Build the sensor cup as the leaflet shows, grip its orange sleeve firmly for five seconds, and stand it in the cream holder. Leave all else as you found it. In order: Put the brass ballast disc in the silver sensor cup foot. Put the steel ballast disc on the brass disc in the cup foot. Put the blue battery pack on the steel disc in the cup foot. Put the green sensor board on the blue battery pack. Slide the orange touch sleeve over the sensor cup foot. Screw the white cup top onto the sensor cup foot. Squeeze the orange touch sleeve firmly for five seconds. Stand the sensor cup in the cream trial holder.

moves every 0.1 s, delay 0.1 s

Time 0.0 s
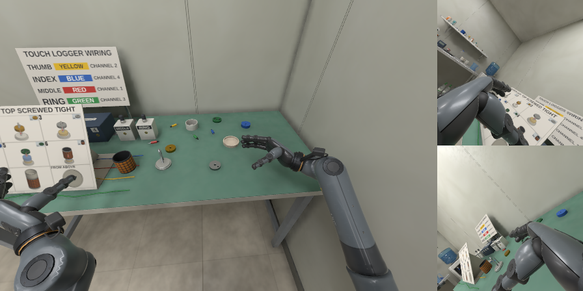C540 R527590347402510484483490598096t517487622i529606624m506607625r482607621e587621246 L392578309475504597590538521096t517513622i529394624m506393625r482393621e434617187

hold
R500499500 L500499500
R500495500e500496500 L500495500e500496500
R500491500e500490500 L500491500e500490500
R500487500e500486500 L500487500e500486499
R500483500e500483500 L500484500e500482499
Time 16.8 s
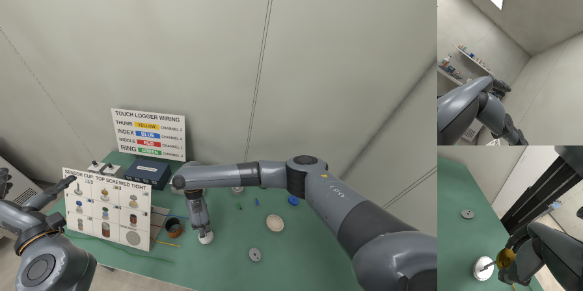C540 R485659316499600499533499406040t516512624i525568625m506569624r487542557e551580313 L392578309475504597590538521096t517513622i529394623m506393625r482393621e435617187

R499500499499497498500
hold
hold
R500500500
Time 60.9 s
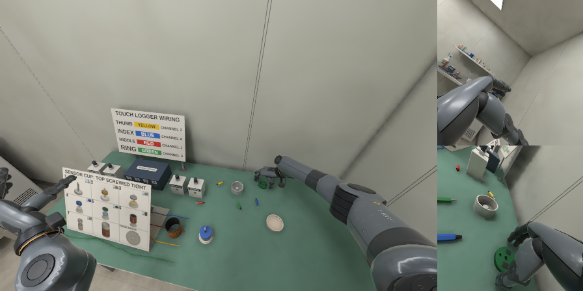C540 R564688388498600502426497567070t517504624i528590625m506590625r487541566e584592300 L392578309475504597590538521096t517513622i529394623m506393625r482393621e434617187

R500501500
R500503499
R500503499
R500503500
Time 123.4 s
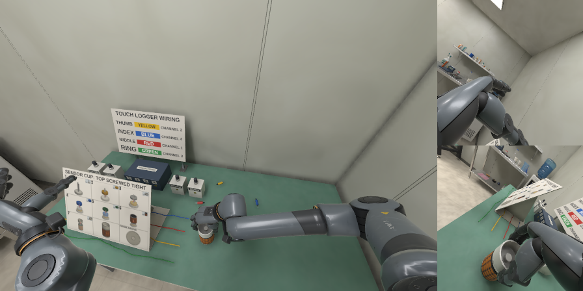C540 R487669318500600499409500542058t516509624i527582625m506584624r487540560e594599287 L392578309475504597590538521096t517513622i529394623m506393625r482393621e435617187

R500502501501533500500
R500502501500536500500
R500501501500539499500r500501499
R500501501501543499500e470532471
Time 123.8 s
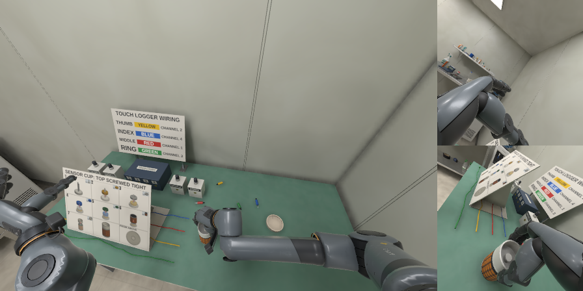C540 R487669318500600499438500578058t516509624i527582625m506584625r487541558e587613273 L392578309475504597590538521096t517513622i529394623m506393625r482393621e435617187

R500501501501547499500
R501501501501548500500
R501501501500547500500e453519480
R501501501500546499500
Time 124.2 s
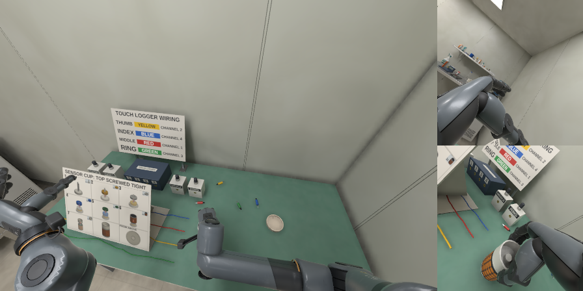C540 R487669319499600499511501599058t516509624i527582625m506584625r487542557e570624262 L392578309475504597590538521096t517513622i529394623m506393625r482393621e435617187

R501501501500544499500
R502501501500542499500
R502501500501540499500e456500494
R501501500501527499500
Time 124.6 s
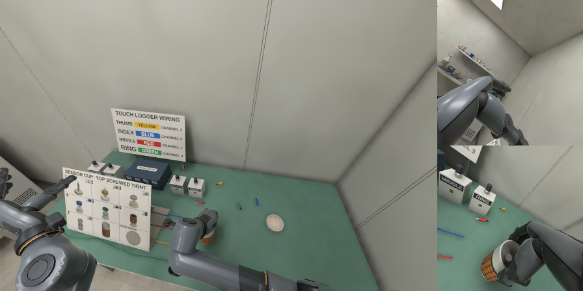C540 R488669319500600500569500572058t516509624i527582625m506584625r487542557e549627257 L392578309475504597590538521096t517513622i529394623m506393625r482393621e435617187

hold
hold
hold
Rt502518498i499491499m500492498r500501499
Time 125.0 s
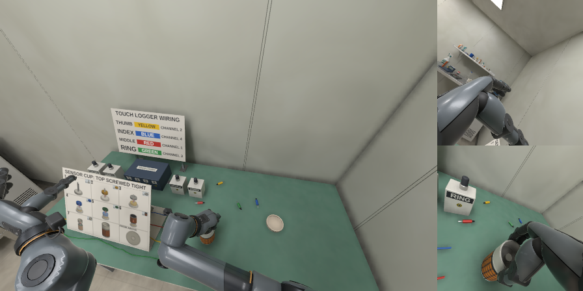C540 R487669319500600500576500565058t516509624i527582625m506584625r487542557e546626256 L392578309475504597590538521096t517513622i529394623m506393625r482393621e435617187

Rt501507500i500496500m500496500
Rt500499500i500501500m500501500r500499500
R500500499500500500500t500499500i500501500r500499501
Rt500498500i500502500m500502500
Rt500498500i500502500m500502500
Rt500496500i500505500m500504500
R500500500i501506500m500504500r500499504
Rr500499505
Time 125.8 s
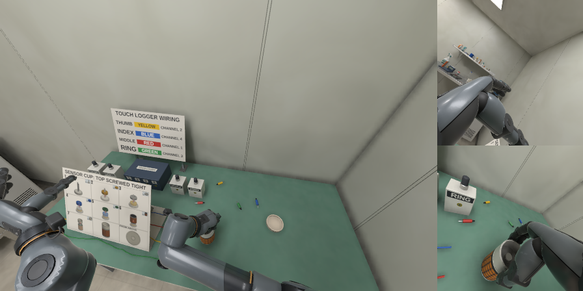C540 R488670319500600500575500566067t516504624i527587625m506589625r487542557e546626256 L392578309475504597590538521096t517513622i529394623m506393625r482393621e435617187

Ri500502500r500499505
Rt501499500i500501500m500502500r500500506
R501499500500494500500t501496500i500504500m500504500
R502497499500485500500r500500503
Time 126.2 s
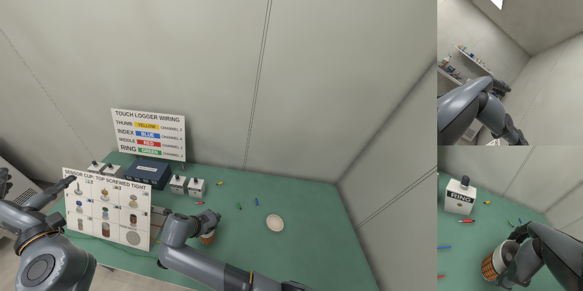C540 R488669319500600500573500568073t517502624i528592625m506592625r487540565e547627256 L392578309475504597590538521096t517513622i529394623m506393625r482393621e435617187

R501498499500470500500
R500499499499456500500e550497511
R500500499499449500500
R500500500499447501500
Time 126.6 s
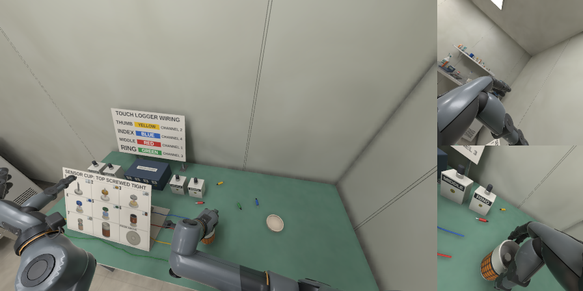C540 R488669319501600500531500595079t517499624i528594625m506594625r487540566e566625261 L392578309476504597590538521096t517513622i529394623m506393625r482393621e435617187

R500500500499446501500e556478523
R500500500500446501500
R500500500500448501500e543465532
R500499500499450501500
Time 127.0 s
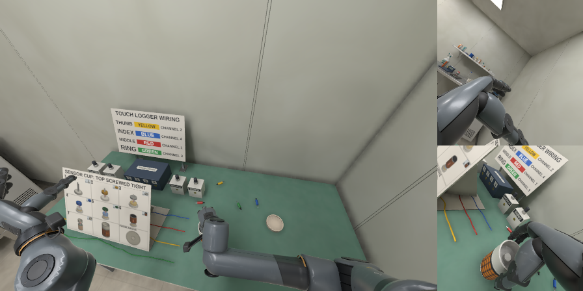C540 R487669318501600500452500588079t517499624i528594625m506594625r487540566e588613272 L392578309476504597590538521096t517513622i529394623m506393625r482393621e435617187

R500499500499453501500
R500500500499458501500
R500500500499462501500
R500499501499465500500
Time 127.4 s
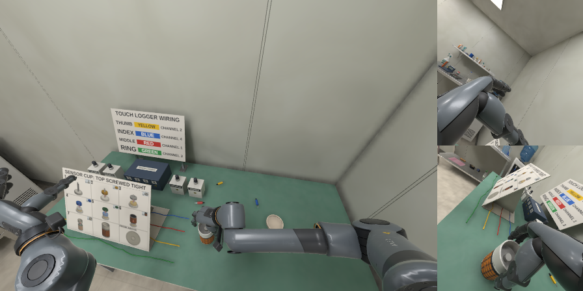C540 R487669318500600501405500531079t517499624i528594625m506594625r487540566e594596289 L392578309475504597590538521096t517513622i529394623m506393625r482393621e435617187

R500499501499467500500
R500499501499468500500
R501499502499470500500
R501499503499472500500
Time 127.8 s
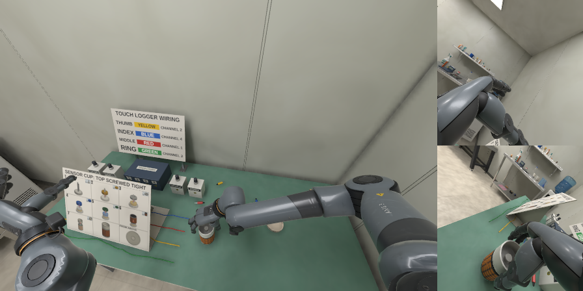C540 R488669318500600501402500483079t517499624i528594625m506594625r487540566e587577306 L392578309475504597590538521096t517513622i529394623m506393625r482393621e435617187

R500499501499472500500
R499499500499472499500
R499499499499470499500
R499499499499467500500
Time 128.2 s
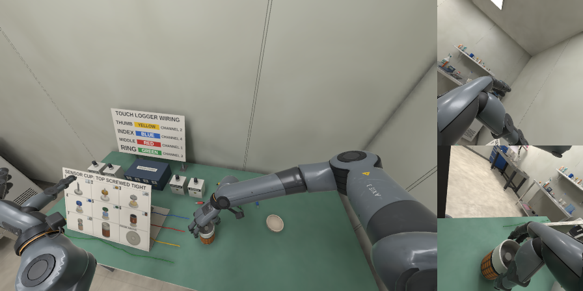C540 R488669318500600500415501448079t517499624i528594625m506594625r487540566e578575310 L392578309475504597590538521096t517513622i529394623m506393625r482393621e435617187

R499500500499460500500
R499500500500453499500
R499499500500449499500e454504507
R499499500499447499500t500501500i500498500m500499500
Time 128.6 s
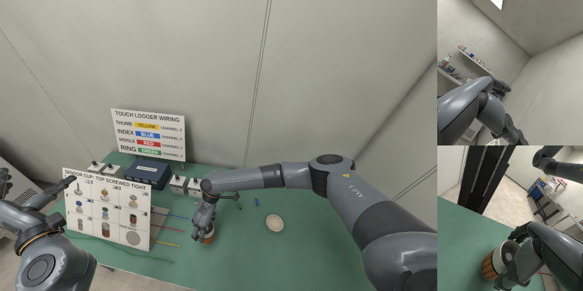C540 R488669318499600500473500404079t517499624i528594625m506594625r487540566e562579313 L392578309475504597590538521096t517513622i529394623m506393625r482393621e435617187

R500499500500446499500t500504501
R500499500500448499500t500501500i500499500e459496500
R500499501500465499500
R499499501500486499500
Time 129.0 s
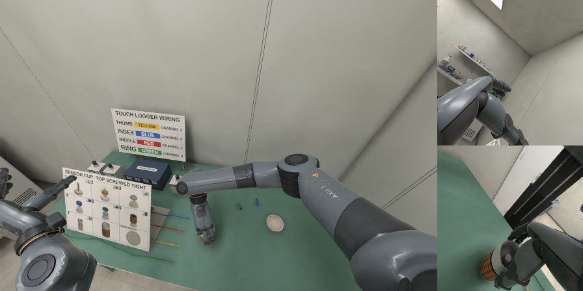C540 R488669318499600499541500409076t517501624i528593625m506594625r487540566e547578313 L392578309475504597590538521096t517513622i529394623m506393625r482393621e435617187

hold
hold
Rt500504500i500495500m500496500
R500500499t500505500m500495500
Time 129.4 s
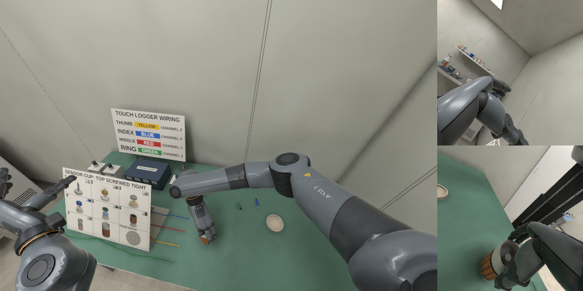C540 R488669318500600499543499410075t517501624i528592625m506593625r487540566e545578313 L392578309475504597590538521096t517513622i529394623m506393625r482393621e435617187

Rt500505500i500495500m500495500
Rt500505500i500495500m500495500
Rt500505500i500495500m500495500
Rt500501500i500495500m500495500
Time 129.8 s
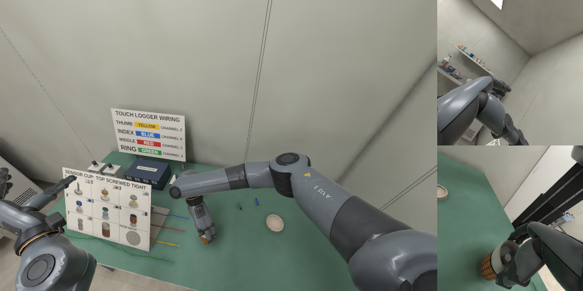C540 R488669318500600499543500410064t517506624i527586625m506587625r487540566e546578313 L392578309475504597590538521096t517513622i529394623m506393625r482393621e435617187

Rt500499500i500495500m500495500
Rt500502500i500499500m500499500
Rt500511500i500497500m500497499r500500499
Rt501519499i500494500m500494499r500500497
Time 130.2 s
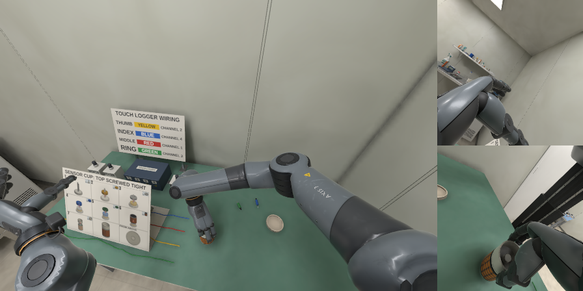C540 R488669318500600499543500410061t517506624i527583625m506584625r487540566e546578313 L392578309475504597590538521096t517513622i529394623m506393625r482393621e435617187

R500500500500503500500t501522498i499491499m500491498
R500501500500510500500r500500497
R500502499500520500500t501521498i499489499m500489498r500500497
R500502499500534500500e524502501
